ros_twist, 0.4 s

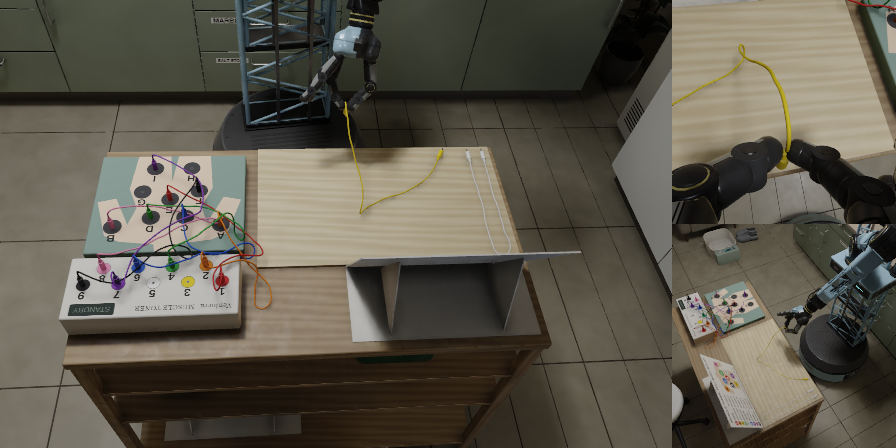R 604 54 980, 53 -23 -82, -34 -94 5, 1, tips 0 -13 176, 30 101 174, 0 11 179, -30 95 176. Base. Camera 1691 -246 1970, -58 16 -80, 19 98 6

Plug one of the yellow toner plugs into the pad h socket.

twist: {linear: {x: 0.014, y: -0.231, z: -0.001}, angular: {x: -0.04, y: -0.12, z: -0.09}}
gripper: {position: 0.000}
thumb: {thumb_x: 0.000, thumb_y: 0.000, thumb_z: 0.000}
index: {index_x: 0.000, index_y: 0.000, index_z: 0.000}
middle: {middle_x: 0.000, middle_y: 0.000, middle_z: 0.000}
ring: {ring_x: 0.000, ring_y: 0.000, ring_z: 0.000}
cmd_vel: {linear: {x: 0.000, y: 0.000}, angular: {z: 0.000}}
